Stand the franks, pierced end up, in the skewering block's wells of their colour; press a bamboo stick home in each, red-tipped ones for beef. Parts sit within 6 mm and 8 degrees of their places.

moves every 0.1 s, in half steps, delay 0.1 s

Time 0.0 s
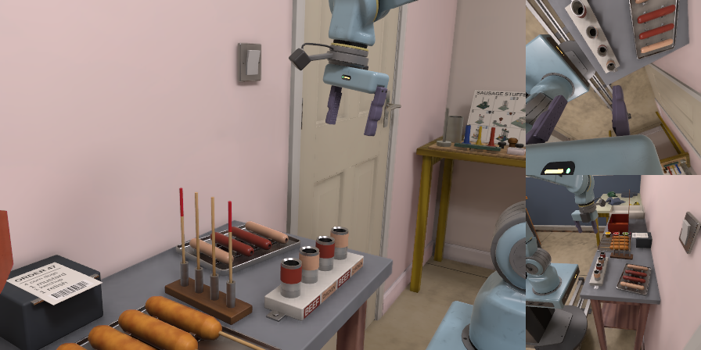C514 R529528451483599500434489575072e608465410

hold
B500497500
B500489500
B500479500
B500468500
B500458500
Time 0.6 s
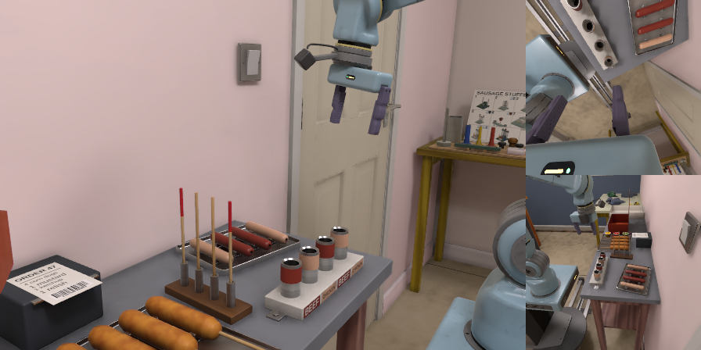C514 R534528457484599501434489575072e613465417

B500450500
B500444500
B499439500
B499436500
B500435500
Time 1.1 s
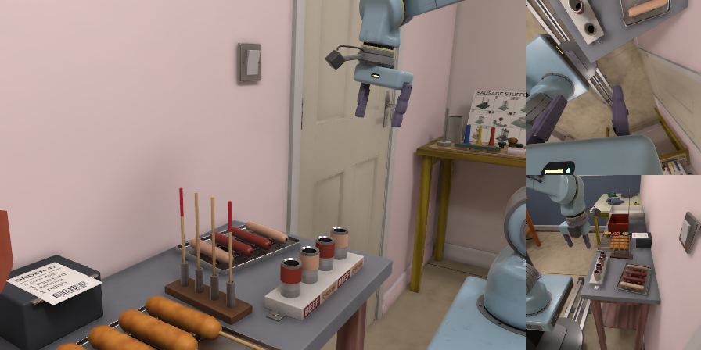C514 R551528483483599500434489575072e630465443

B500436500
B500438500
B500443500
B500450500
B500457500
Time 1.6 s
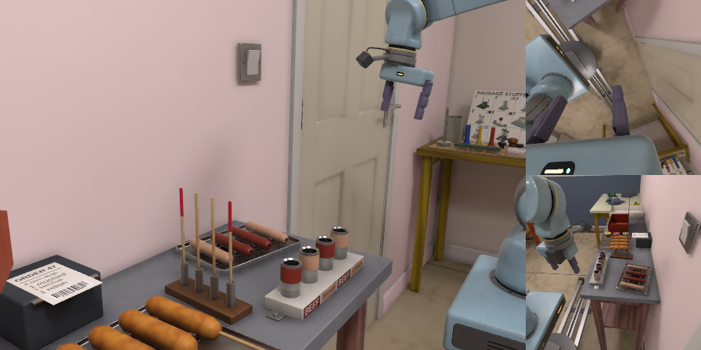C514 R570528512483599500434489575072e648465470

B500465500
B500475500
B500486500
hold
hold
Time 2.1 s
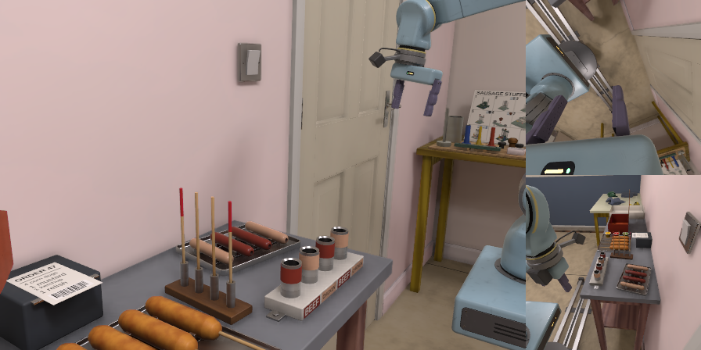C514 R575528520483599500434489575072e654465480

hold
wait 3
R497500500
R490502498500500503500
R482502494499498506500
R477502491498498507500
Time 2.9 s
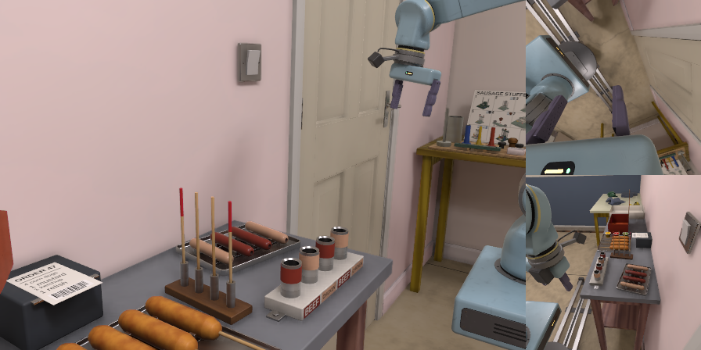C514 R573528519482598500434488575072e653465480

R468502490498498510500
R460504486497498513500
R453504481497498513500
R448504481496498514500
R441504479494500518500
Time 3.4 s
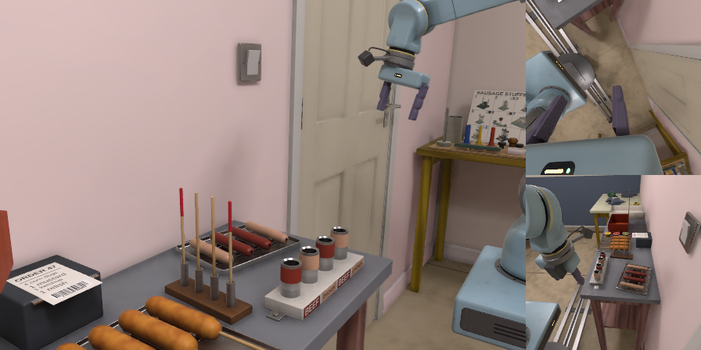C514 R562529515471596497435483574072e649464482

R436504473494500521500
R432502468494500521500
R428502469492502522500
R424502467490504526500
R422498463489506527500
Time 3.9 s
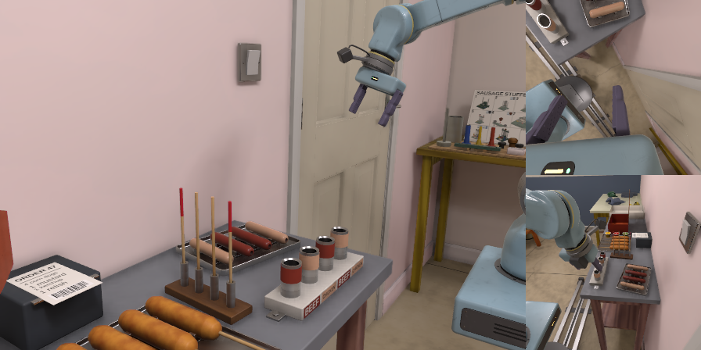C514 R545530508455589492439476576072e642464484

R421496461488508526500
R418496461485510526500
R421496461483512527500
R424494462483514527500
R427494465482518525500e464506517
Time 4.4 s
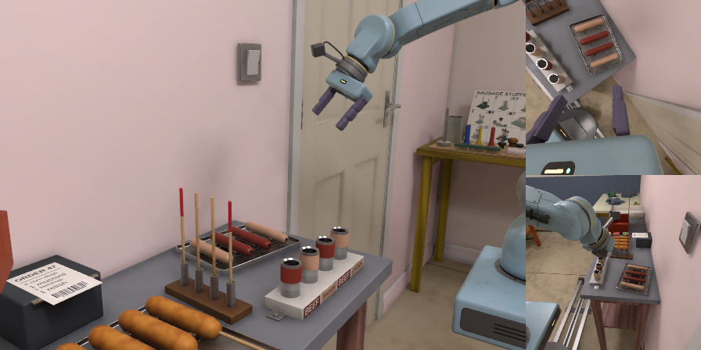C514 R524529497434574486453474584072e632466487

R428496469481520524500
R431498474479524522500
R436500470478526521500
R443502475478528518500
R449506482477530516500
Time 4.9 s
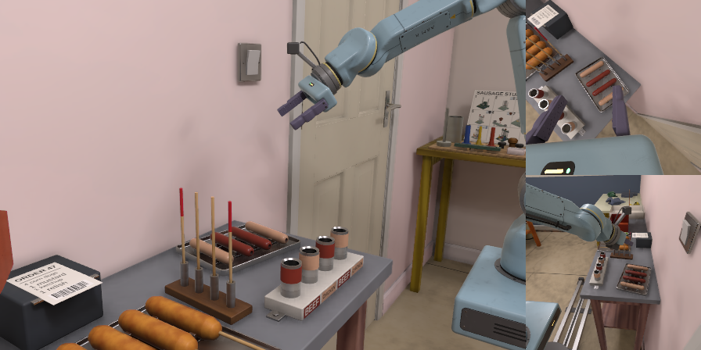C514 R505528489418557490477484596072e621468491

R456510485477530514500
R462514492479534509500
R468520490481534505500e461514509
R477526491481534503500e463516518
R484532500480536498500e464518517
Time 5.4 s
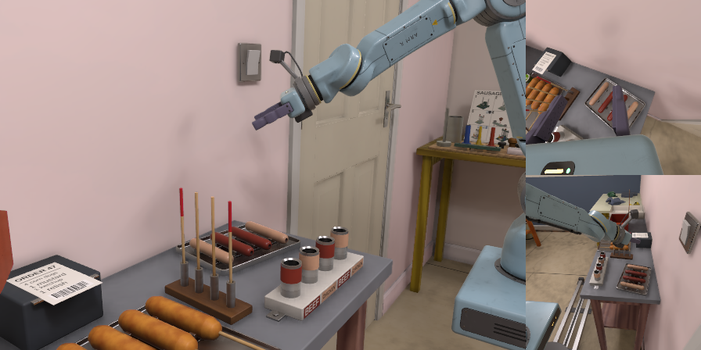C514 R495533486413549506508503600072e611472495

R492536494482534497500e465516511
R498540491485532494500e465516511
R504542492487530490500e464518509
R507542486488528489500e465518508
R510540481493524488500e465520505
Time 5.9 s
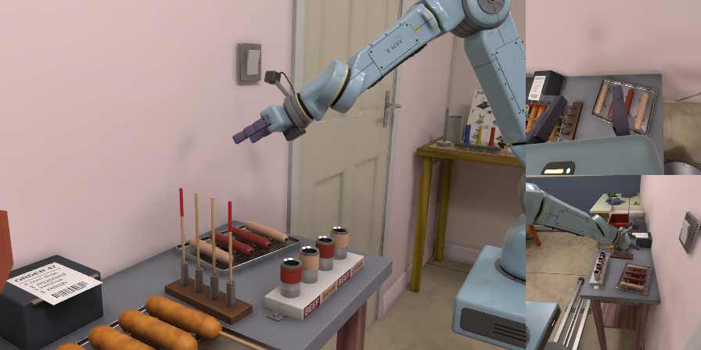C514 R494543484421557524539516591072e601477497

R513542481493522485500e465520505
R517542480494520484500e468520506
R520538481496518483500e470518504
R522534479496516483500e473518505
R522532479496514483500e474518503
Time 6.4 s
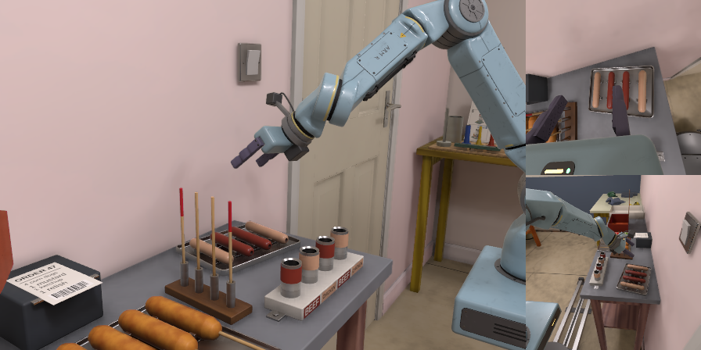C514 R499555478438570535559513580072e593482499

R523530481497512484500e477518504
R523526484498512486500e478516502
R521522485500510484500e480514501
R518518485498508486500e483512501
R517516486498506488500e486510502
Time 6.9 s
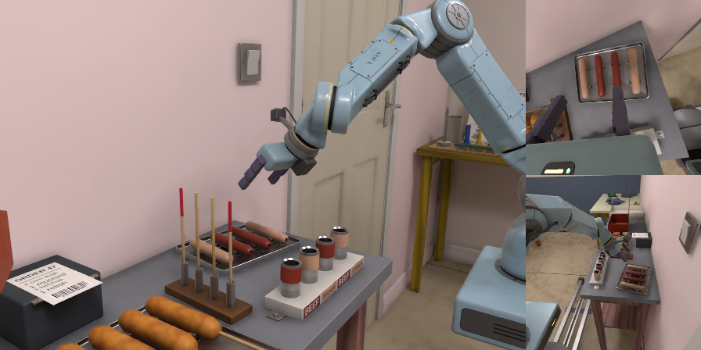C514 R505562474452579539568505573072e587486499

R515512490500504490500e488508502
R514510491501502492500e491508502
R511508494499502493500e493506501
R506506498499502496500e496504501
R502502499
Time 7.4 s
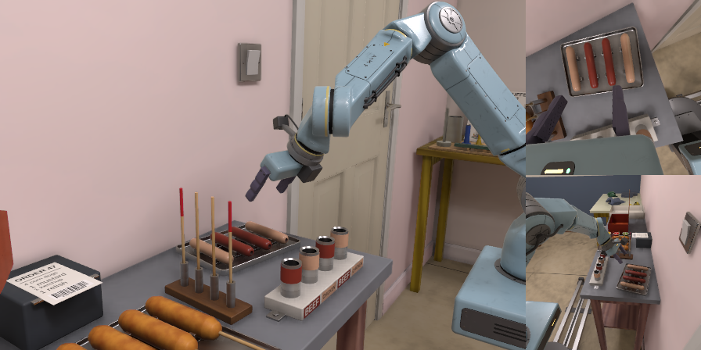C514 R508564472459582540570500571072e585488500

hold
hold
R489514512500500500460
R477532522500502500460
R469546531500502500460
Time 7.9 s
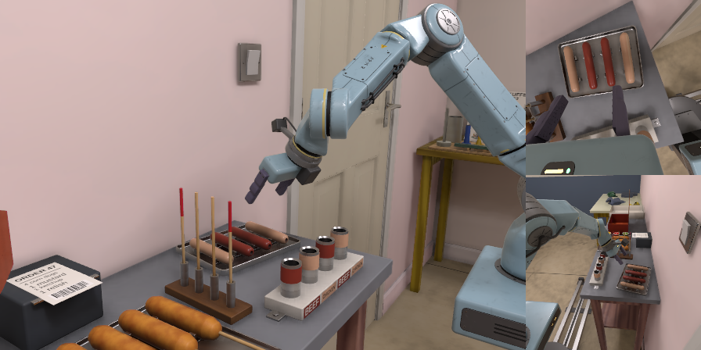C514 R505569475460582541571500571055e583490501

R467548532
R469546531500500500500e467538522
R474544525
R485532513500500500500
R495520504
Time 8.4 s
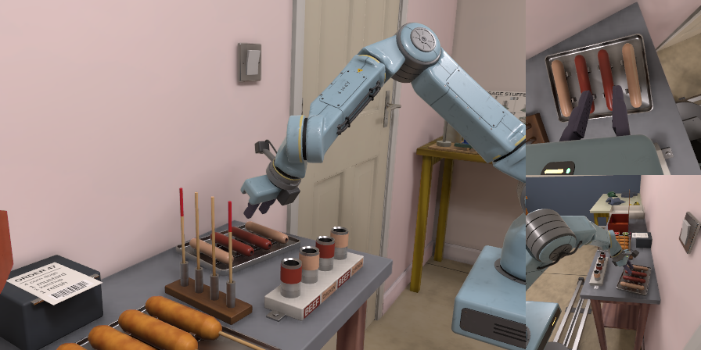C514 R498579481460582541571500570031e575498505

R500512500
hold
R500502500
R500500500
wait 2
R498518501
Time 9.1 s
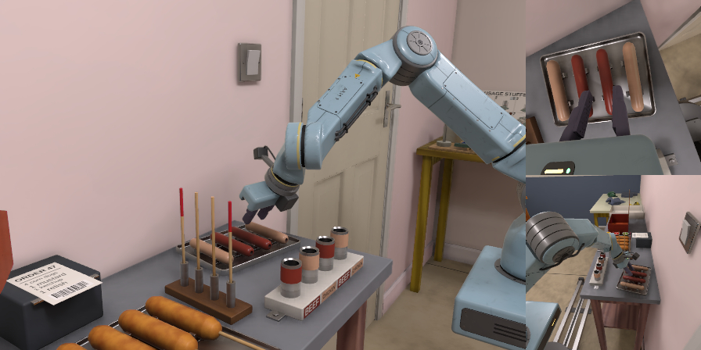C514 R498581481460582541571500570031e575499505

R495538504
R494550502
R496548501e475530505
R494536499
R496522498500500500486
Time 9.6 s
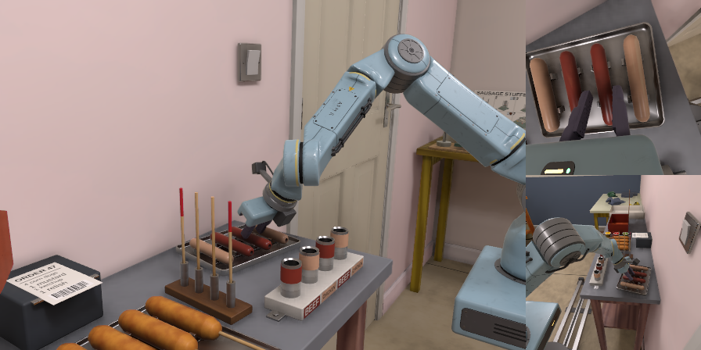C514 R497592481460582541571500570031e569505506

R497510497
R497504497
hold
hold
R500500500500500500495
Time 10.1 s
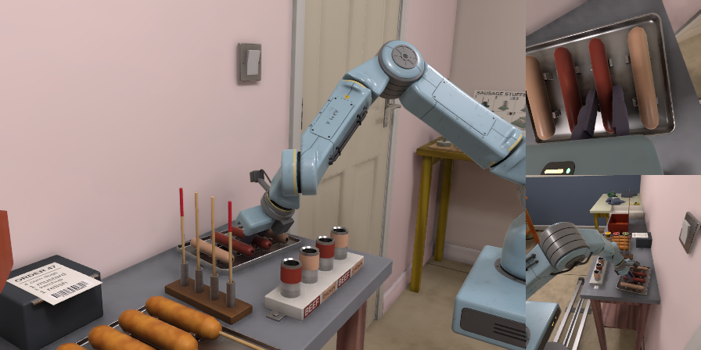C514 R497593481460582541571500570021e568506505

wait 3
R500488500
R500474500
R500456500
R502444499502498499500e523474502
R504440489509484492500
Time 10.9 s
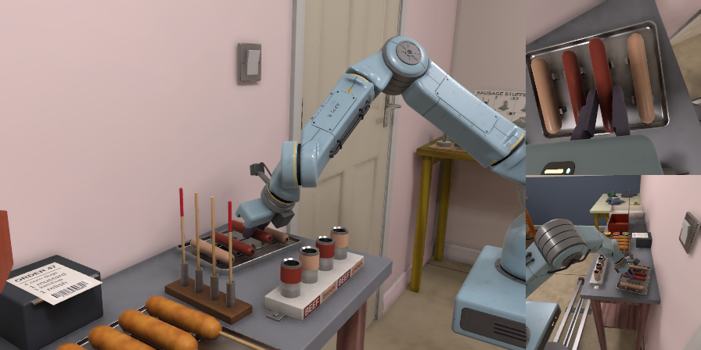C514 R497586481460582541571500570021e572502505

R505446478520466486500
R506452464529448481500
R509454454536438475500e507490489
R511458447543430470500e500496487
R511464441548424468500e496498480
